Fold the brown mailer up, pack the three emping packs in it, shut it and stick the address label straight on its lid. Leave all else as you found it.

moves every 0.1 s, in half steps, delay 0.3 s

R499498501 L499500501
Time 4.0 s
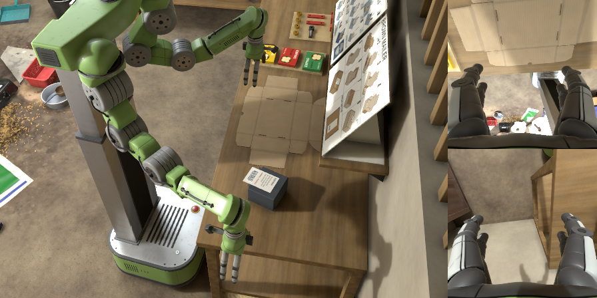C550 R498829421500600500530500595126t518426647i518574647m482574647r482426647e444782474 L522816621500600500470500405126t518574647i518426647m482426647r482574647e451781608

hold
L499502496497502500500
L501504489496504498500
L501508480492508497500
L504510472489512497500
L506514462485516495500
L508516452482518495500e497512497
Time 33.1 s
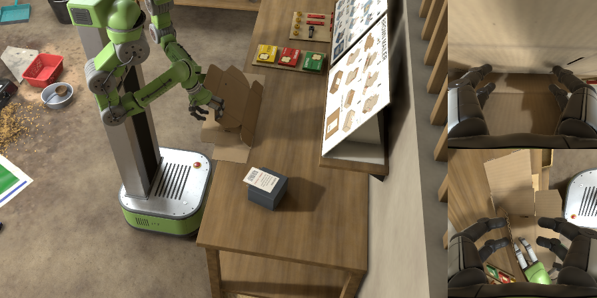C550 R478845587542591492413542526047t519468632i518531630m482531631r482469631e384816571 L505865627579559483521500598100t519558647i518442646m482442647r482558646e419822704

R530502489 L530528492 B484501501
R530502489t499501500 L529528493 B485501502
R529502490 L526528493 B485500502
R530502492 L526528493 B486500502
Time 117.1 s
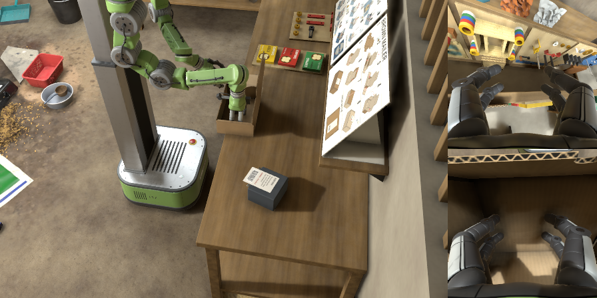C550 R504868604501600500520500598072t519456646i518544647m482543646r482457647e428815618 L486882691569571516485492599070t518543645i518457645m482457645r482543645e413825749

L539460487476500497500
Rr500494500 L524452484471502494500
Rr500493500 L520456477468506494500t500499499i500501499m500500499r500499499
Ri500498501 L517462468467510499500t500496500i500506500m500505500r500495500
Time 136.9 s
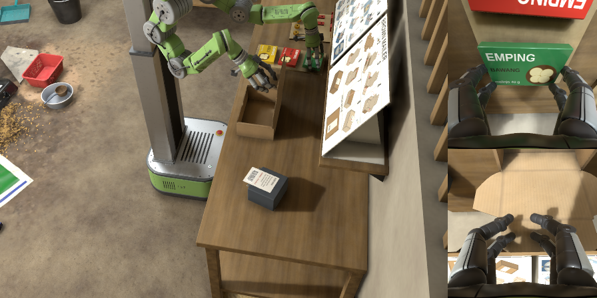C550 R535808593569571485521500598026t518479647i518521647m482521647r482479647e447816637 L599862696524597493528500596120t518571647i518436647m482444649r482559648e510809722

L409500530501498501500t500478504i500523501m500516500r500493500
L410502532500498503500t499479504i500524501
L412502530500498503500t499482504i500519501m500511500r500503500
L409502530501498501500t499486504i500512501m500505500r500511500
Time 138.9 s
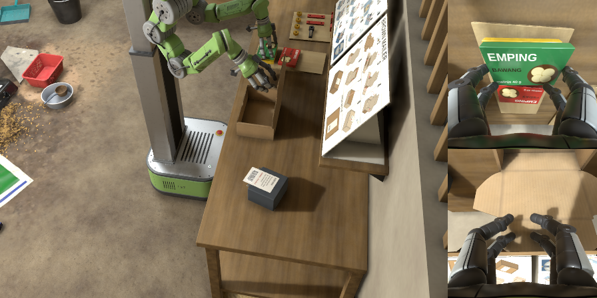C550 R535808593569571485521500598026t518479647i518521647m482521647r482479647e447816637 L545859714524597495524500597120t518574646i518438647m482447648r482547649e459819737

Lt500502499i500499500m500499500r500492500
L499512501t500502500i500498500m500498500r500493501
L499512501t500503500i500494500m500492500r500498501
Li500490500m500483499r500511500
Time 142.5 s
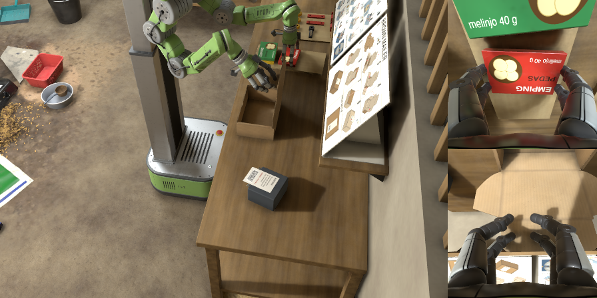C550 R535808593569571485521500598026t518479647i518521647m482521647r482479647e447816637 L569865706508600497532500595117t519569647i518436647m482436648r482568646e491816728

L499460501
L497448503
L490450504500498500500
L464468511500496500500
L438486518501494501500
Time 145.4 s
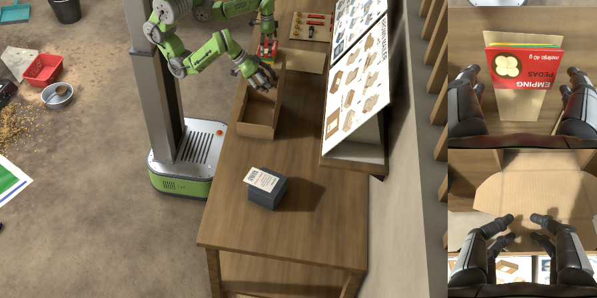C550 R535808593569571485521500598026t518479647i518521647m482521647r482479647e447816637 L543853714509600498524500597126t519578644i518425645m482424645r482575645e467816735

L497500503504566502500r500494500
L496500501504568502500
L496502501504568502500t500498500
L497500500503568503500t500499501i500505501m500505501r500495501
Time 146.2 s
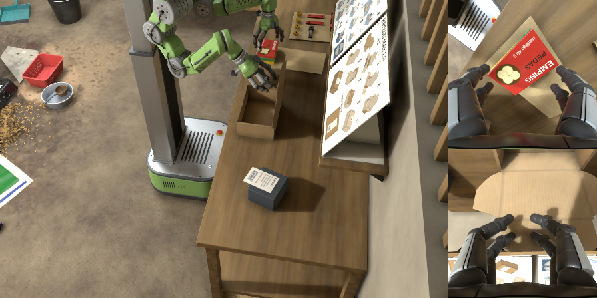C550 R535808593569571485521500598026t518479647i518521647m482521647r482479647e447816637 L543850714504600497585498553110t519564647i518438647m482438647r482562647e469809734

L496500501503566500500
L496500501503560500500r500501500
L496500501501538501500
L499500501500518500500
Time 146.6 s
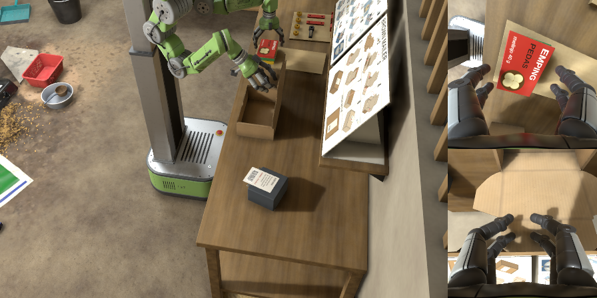C550 R535808593569571485521500598026t518479647i518521647m482521647r482479647e447816637 L542851714501600499600500501109t519563647i518438647m482438647r482562647e470806734

L499500501
L500498500500500500500
hold
hold
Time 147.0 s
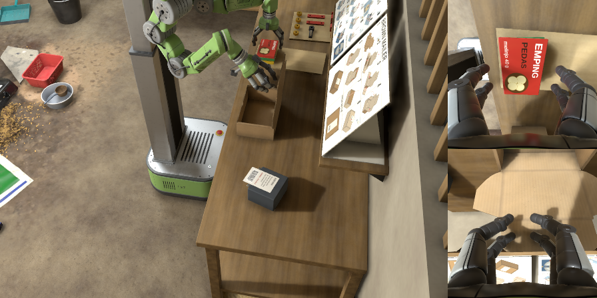C550 R535808593569571485521500598026t518479647i518521647m482521647r482479647e447816637 L542851714500600500597500477110t519563647i518437646m482437647r482563647e469804734

L499524501t500499500i500501500m500501500r500499500
L499548501t500495500i500507501m500507501r500493501e494514502
Re500498500 L499560501t500498500i500502500m500502500r500498500e493520501
L499556501t500495501i500507501m500507501r500494501
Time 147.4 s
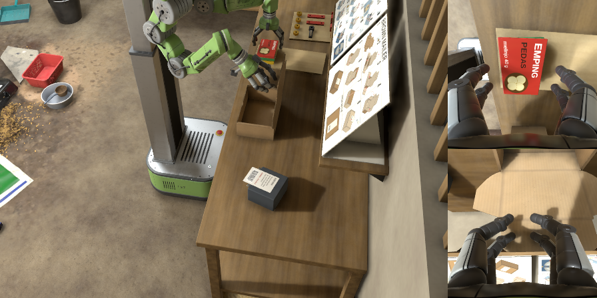C550 R535808593569571485521500598026t518479647i518521647m482521647r482479647e447816637 L542851714500600500597500477110t519563647i518437646m482437647r482563647e470804734

L499546501t499500500i500501500m500501500r500499500
L499530501t500495500i500507500m500506500r500494500
L499514501t500491499i500511499m500510499r500490499
Lt500490500i500511500m500510500r500490500
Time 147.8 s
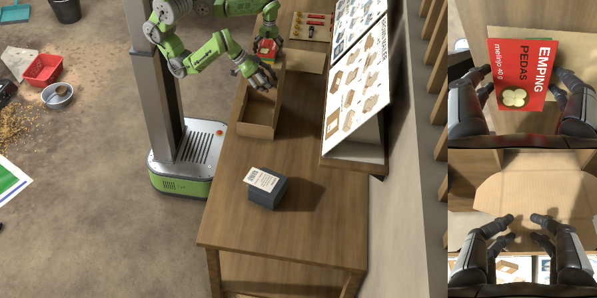C550 R535808593569571485521500598026t518479647i518521647m482521647r482479647e447816637 L542862714499600500597501477102t519560647i518441647m482441647r482559647e469808734

Lt500491500i500505500m500511500r500489500
Lt500497500i500496500m500501500r500500499
Li500513500m500512500r500488500
L499500501t500489500i500527497m500525498r500476498
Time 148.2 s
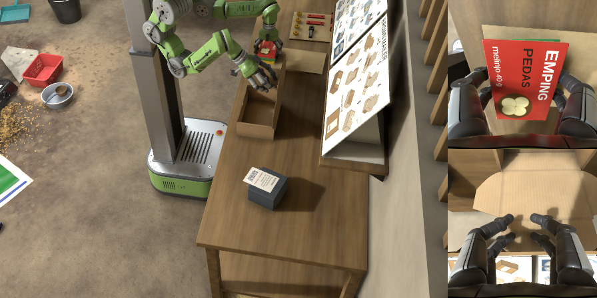C550 R535808593569571485521500598026t518479647i518521647m482521647r482479647e447816637 L542866714500600500597500477082t518550647i518452647m482451647r482550647e468810734

Lt500482499i500535494m500535494r500466495
L499496501t500481499i500531495m500532495
L500476500i500529495m500530495r500466495
L500452500
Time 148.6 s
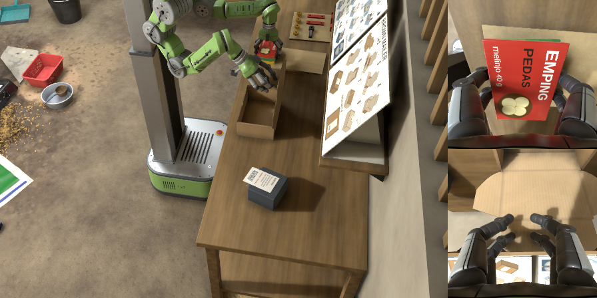C550 R535808593569571485521500598026t518479647i518521647m482521647r482479647e447816637 L542866714500600500597500477080t518550647i518454647m482453647r482548646e468810734

L497428500
L497416500r500466495
L500410500
L499418501e514464495
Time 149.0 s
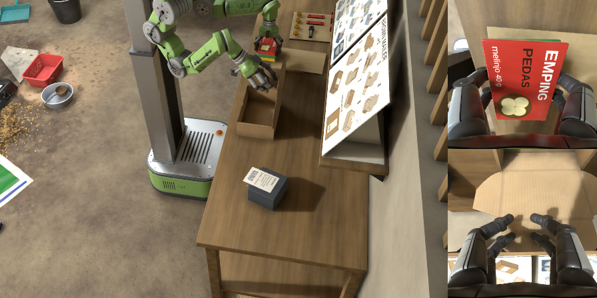C550 R535808593569571485521500598026t518479647i518521647m482521647r482479647e447816637 L542860714500600500597500477077t518549647i518455646m482455647r482548646e469808734

L497444500e511480498
L499474501e509494498
L500492500e506500498
hold
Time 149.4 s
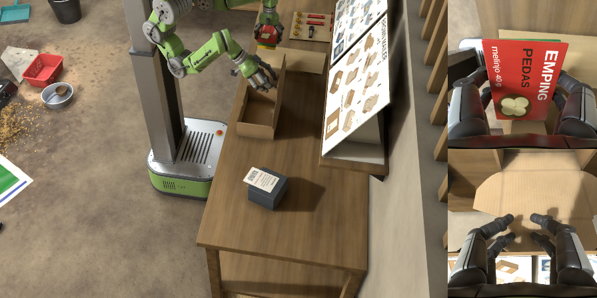C550 R535808593569571485521500598026t518479647i518521647m482521647r482479647e446816637 L542843714500600500597499477077t518549647i518455646m482455647r482548646e470801734

L497498500
hold
hold
hold
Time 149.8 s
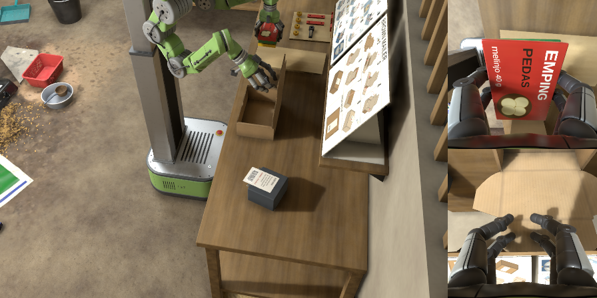C550 R535808593569571485521500598026t518479647i518521647m482521647r482479647e446816637 L542841714500600500597500477077t518549647i518455646m482455647r482548646e471800734

B499497500
B497489499
B493476498
B488463498
B485453497
B483446496
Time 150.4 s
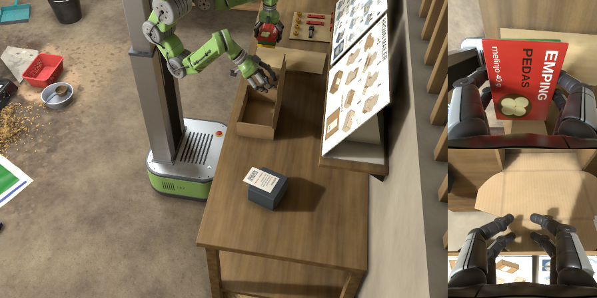C550 R534808592569571484521501598026t518479647i518521647m482521647r482479647e445816636 L542842713500600499597500477077t518549647i518455646m482455647r482548646e470800732

B482442496
B481441496
B482444496
B484451497
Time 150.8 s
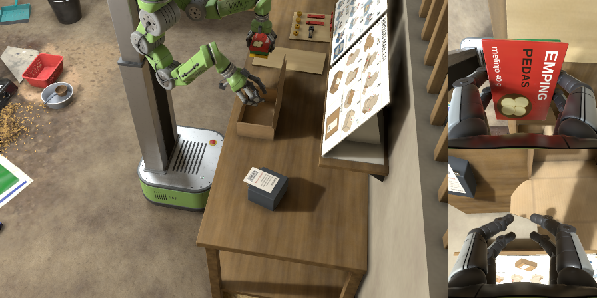C550 R521808571569571484522500597026t518479647i518521647m482521647r482479647e436816619 L530841692500600500597500476077t518549647i518455646m482455647r482548646e461800715

B487459498
B491470498
B495482498
hold
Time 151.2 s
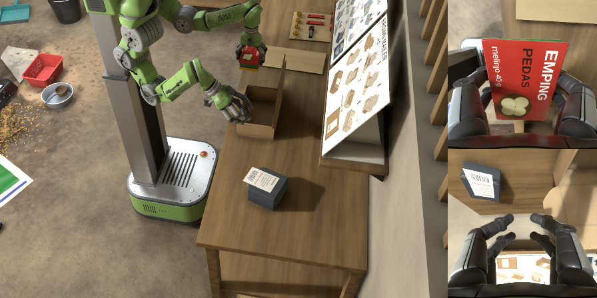C550 R509809549569571484523500597026t518479647i518521647m482521647r482479647e423816598 L519841670500600500597500475077t518549647i518455646m482455647r482548646e449800694

hold
hold
hold
hold
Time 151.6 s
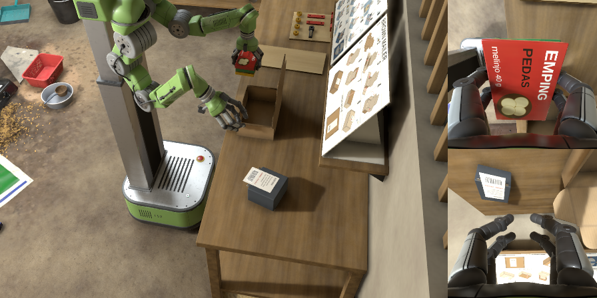C550 R505808543569571484523500597026t518479647i518521647m482521647r482479647e418816590 L516841664500600500597500475077t518549647i518455646m482455647r482548646e445800686

hold
hold
hold
hold
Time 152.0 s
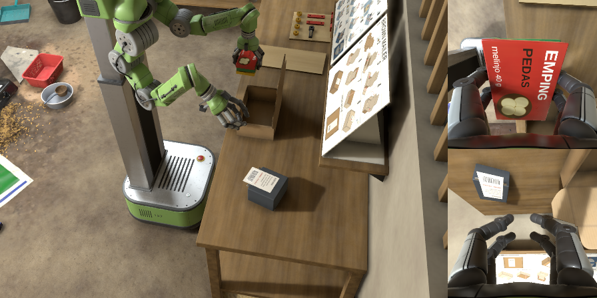C550 R505808544569571483524500597026t518479647i518521647m482521647r482479647e418816590 L516841665500600500597500475077t518549647i518455646m482455647r482548646e445800686

L509498459
L519498416
L525498395500498500500
L525498395
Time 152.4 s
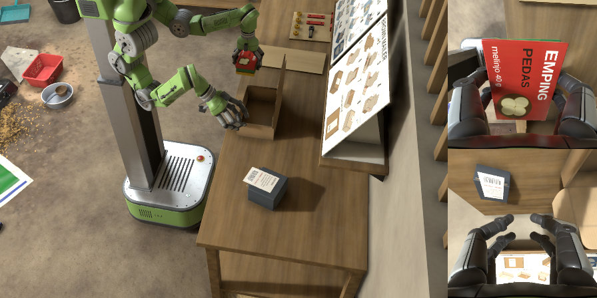C550 R505808544569571483524500597026t518479647i518521647m482521647r482479647e418816590 L516841665500600500597500475077t518549647i518455646m482455647r482548646e445800686

L523498394499498499500
L525498395
L523498399
L521502404497498500500
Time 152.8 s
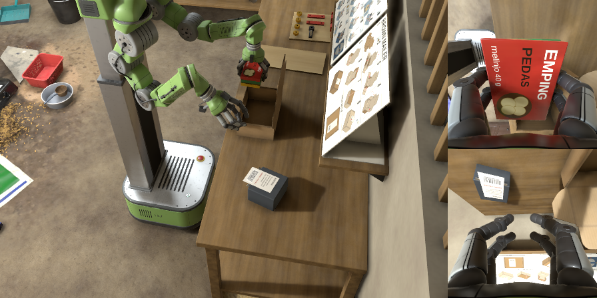C550 R505808544568571483524500597026t518479647i518521647m482521647r482479647e418816590 L522841643499600501597501476077t518549647i518455646m482455647r482548646e456800679

L515514420
L509526435
L504540456497500497500
L500550470
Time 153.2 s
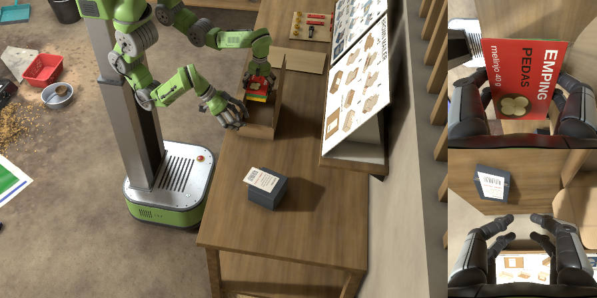C550 R505808544569571483524500597026t518479647i518521647m482521647r482479647e418816590 L527842623499600501597501477077t518549647i518455646m482455647r482548646e467800668

L499564487
L499570496
L497570503
L500562503t500487500i500522498m500522498r500474498
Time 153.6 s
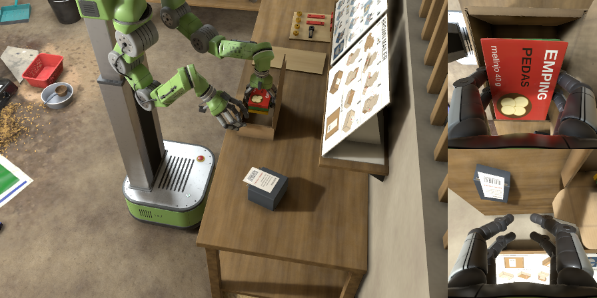C550 R505808544569571483524500597026t518479647i518521647m482521647r482479647e418816590 L528850614499600501597501477077t518549647i518455646m482455647r482548646e470804662

L498546504t500495500i500507500m500508500r500491500
L500528503t500501500i500499500m500499500r500501500
L499512501t500501500i500499500m500499500r500501500
Lt500502500i500499500m500499500r500501500
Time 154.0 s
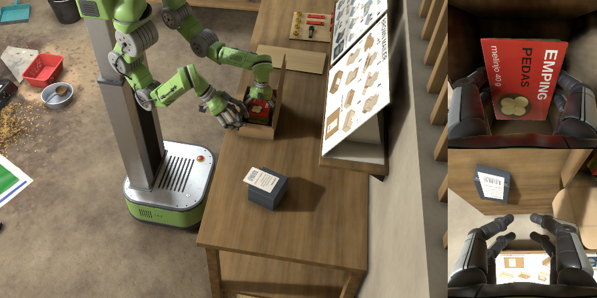C550 R505808544569571483524500597026t518479647i518521647m482521647r482479647e418816590 L528866613499600500597501477078t518549647i518455647m482455647r482548647e469810663

Lt500502500i500499500m500499500r500502500
Lt500505500i500494500m500494500r500505500
Lt500507500i500489500m500490500r500508500
R500500503499496501500 L499498501t500504500i500488500m500489500r500505500
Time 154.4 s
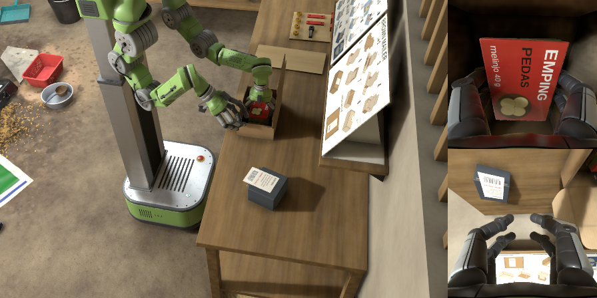C550 R505808544569571483524500597026t518479647i518521647m482521647r482479647e418816590 L528868613500600500597500477083t518552647i518452647m482452647r482551646e469811663

R504506507497478505500 L497478503i500490499m500491499
R511514512494460511500 L500454503i500496500m500497500
R515518511492450512500 L500436503i500501500m500502500
R516520512492446515500 L497432505i500503500
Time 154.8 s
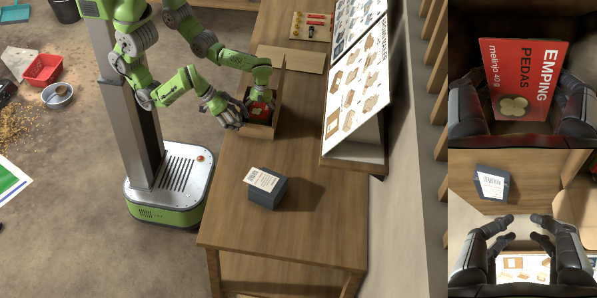C550 R506809544568571485521501598026t518479647i518521647m482521647r482479647e418816590 L528868613499600500597501477100t518558647i518442647m482442647r482557647e469811663

R518520514492444515500 L495424510
R516520515492446515500 L496418517t500498500i500502500m500502500r500497500
R516520515492446515500 L501422531497500503500t500492500i500507500m500507500r500491500
R517520517492446515500 L509432546493500504500t500489500i500512500m500512500r500488500
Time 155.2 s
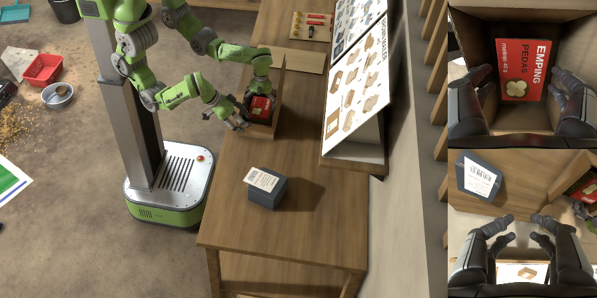C550 R509813547563578505484506599026t518479647i518521647m482521647r482479647e424813585 L527855614500600499597500477099t518557647i518442646m482442647r482557647e469808663

R519520515491446514500 L520448568488500505500t500491500i500513500m500512500r500488500
R519518515491448514500 L530460585484500506500t500494500i500513500m500512500r500488500
R517518517491446514500 L537468598483500507500t500496500i500512500m500512500r500488500
R519520518492446515500 L538472603480500507500t500496500i500512500m500512500r500488500
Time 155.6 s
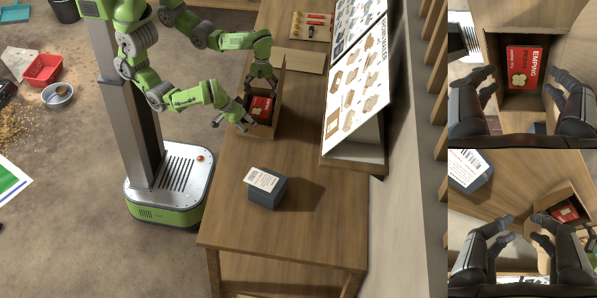C550 R512818550548585523447508585026t518479647i518521647m482521647r482479647e431807579 L528840621499600495597500477082t518548647i518450646m482451647r482548647e469801666

R517522517492446515500 L538474603480498507500t500494500i500512500m500512500r500488500
R517520517491448514500 L538474600480498507500t500492500i500512500m500512500r500488500
R517520517492448512500 L538472597481500506500t500488500i500512500m500512500r500489500
R515518514492454512500 L533474588483500505500t500488500i500505500m500505500r500495500
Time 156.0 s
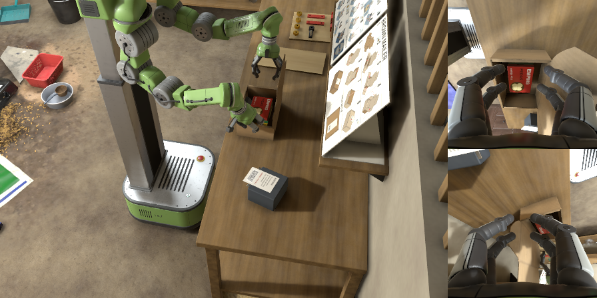C550 R516823554528590533418504558026t518479647i518521647m482521647r482479647e439798575 L536833640495598481597501477062t518543647i518465646m482465647r482534647e470798675

R509512510494470508500 L521484559490500504500t500488500i500505500m500505500r500496500
R502504506497486503500 L508492527496500501500t500498499i500504499m500504499r500496499
R499500501 L498496507t500493498i500515496m500515496r500485496
Lt500495500i500501500m500502500r500499500
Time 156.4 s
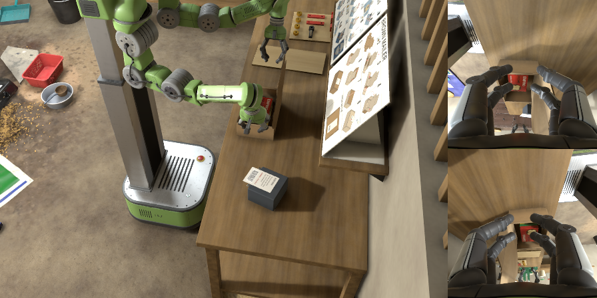C550 R519827557508594534403498526026t518479647i518521647m482521647r482479647e449789573 L543828659491594468597502477037t518529647i518476646m482476647r482523647e475793684

Lt500493499i500506498m500507498r500494498
Lt500501501i500494502m500494502r500506502
R504498499e501502499 L507498499t500500501e507486499
R536490489499500499500e532490485 L540492488499500499500
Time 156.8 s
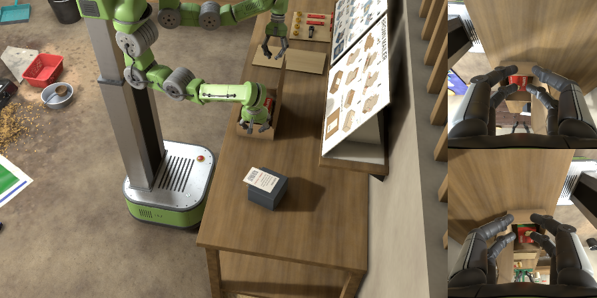C550 R519827557506594534403498523026t518479647i518521647m482521647r482479647e450787573 L544828660490594467597502477022t518522646i518484645m482484645r482516645e476791686

R568484480499502496500 L572484479499502496500
R569486479 L572488479499502496500
R549492489 L551490482r500501500
R524496518 L516496470
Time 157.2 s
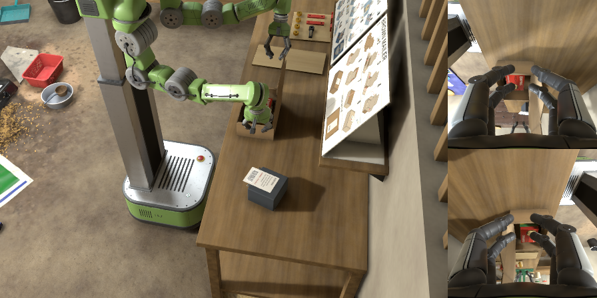C550 R524826556507594533403499523026t518479647i518521647m482521647r482479647e453786571 L549827659491594467597501477025t518521647i518479646m482479646r482520646e479789685

R510494545t500503500i500497500m500497500r500503500 L490494455t500496500i500502500m500503500r500497500
R505494554t500506500i500494500m500495500r500505500 L480496451t500494500i500504500m500505500r500495500
R508498551m500495500r500505500 L483496454t500494500i500504500
R510500542t500506500i500494500m500495500r500505500 L488500460t500494500i500504500m500505500r500495500
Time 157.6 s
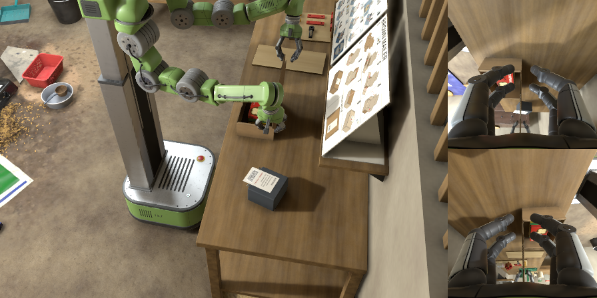C550 R534826555507594534403499524026t518479647i518521647m482521647r482479647e462784568 L559826654491594467597501476026t518521647i518479646m482479647r482521647e489787683

R509502535t500506500i500494500m500495500r500505500 L492502467t500494500i500504500m500505500r500495500
R506500524t500506500i500494500m500495500r500505500 L496500477t500494500i500504500m500505500r500495500
R502498514t500506500i500494500m500495500r500505500 L494498487t500494500i500504500m500505500r500495500
R498496507t500506500i500494500m500494500r500505500 L493498495t500494500i500505500m500505500r500495500
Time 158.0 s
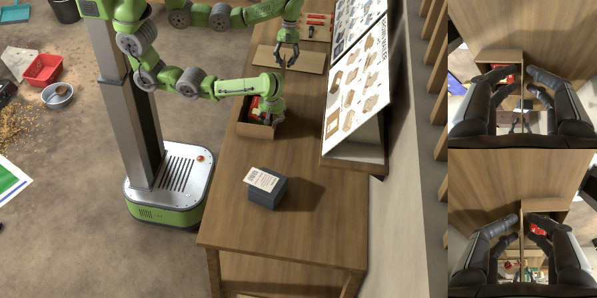C550 R536825566508594533403500524012t518486647i518515647m482516647r482485647e462787573 L555825644492594467597500476013t518513647i518483646m482485647r482515647e488789679

R497496505t500501500i500494500m500494500r500505500 Li500505500m500505500r500495500
Ri500499500m500494500r500506500 L497498500t500499500i500505500m500501500r500495500
Rt500505498i500494497m500495498r500505498 Lt500498499i500501500m500502499r500499500
Rt500513495i500486493m500489494r500513493 Lt500492496i500509496m500510495r500492496
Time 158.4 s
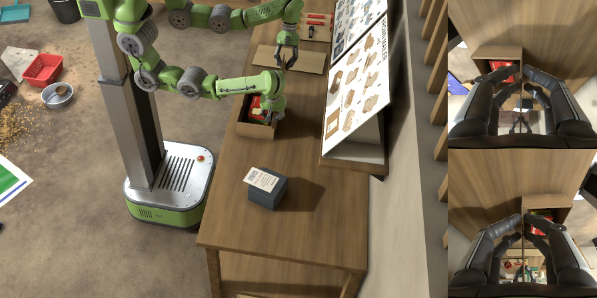C550 R537825568508594533403500524001t519492647i518509647m482510647r482490647e462787574 L555825641492594467597500476003t518507647i518488646m482489647r482510647e487790678

Rt500518492i500478488m500481489r500521488 Lt500486493i500517491m500519491r500484491
R496498501499504499500t500517491i500476487m500479488r500522488 L496498501500496500500t500482490i500522488m500524487r500479488
R487498506499526499500i500476486m500479488 L487498501500474500500t500483491m500523488
R480498510501548499500 L477498501500452500500r500481489
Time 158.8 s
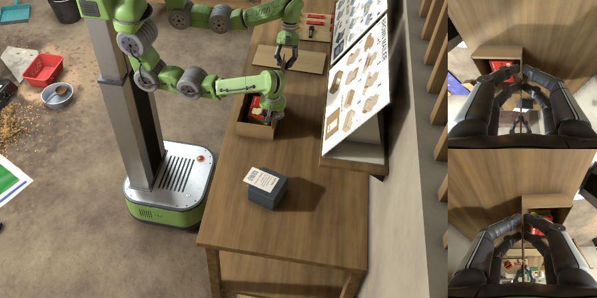C550 R537825569508594533403500524000t519493647i518508647m482507647r482492647e462788574 L555825641492594467597500476000t518505647i518490647m482491647r482507646e488790678

R472498514501560499500 L469498501499440499500
R472498517501564499500e475528511 L468498497499436499500t500484492r500481490e450542504
R475500520501564499500 L469500495499434499500
R479502521502564496500 L471500491496436498500
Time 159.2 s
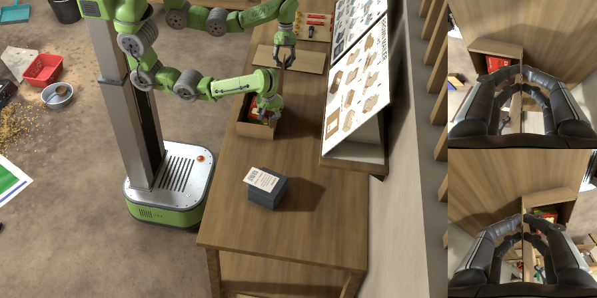C550 R535825569516594530411501545000t519494647i518507646m482507646r482493646e458792576 L553825641500594466600499498000t518504646i518491646m482492646r482505645e484794678

R479504524502564493500 L469502490495436497500
R479504524502564490500 L468504488495436494500
R476504527503564489500 L467504487492436491500
R476506530504564486500 L465506485489436488500
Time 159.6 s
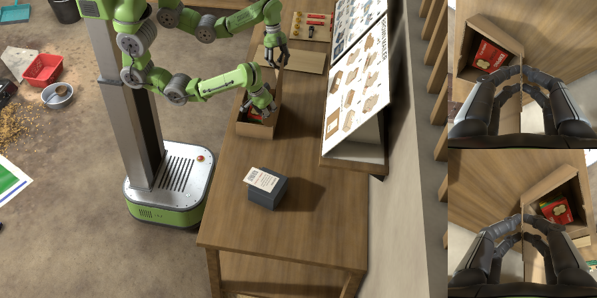C550 R530825573530593520440502580000t519494647i518507646m482507646r482493646e448801581 L547826640517593469590498543000t519504646i518491646m482492646r482506646e473803679

R477508531504562483500 L464508484488438487500
R476512530504560478500 L464512484485440484500
R474516528504556472500 L464516487483444478500
R473520527505552466500i500477488 L462520488482450473500
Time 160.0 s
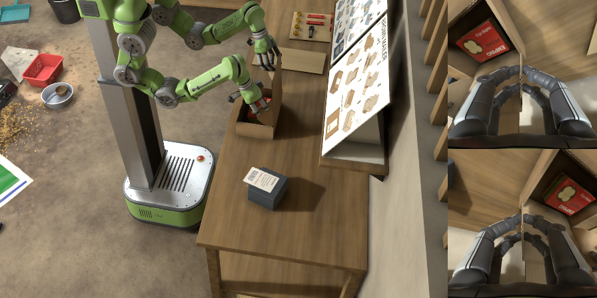C550 R526826578543590504482505598000t519494647i518507646m482507646r482493646e437811587 L541827638537590476562496579000t519504646i518491646m482492646r482506646e461812679

R470528524502540460500 L459528493479462468500
R468534518498526456500 L462534499480474462500
R465540515496514453500 L463540503481486455500
R465544512493508450500 L466546506484492452500
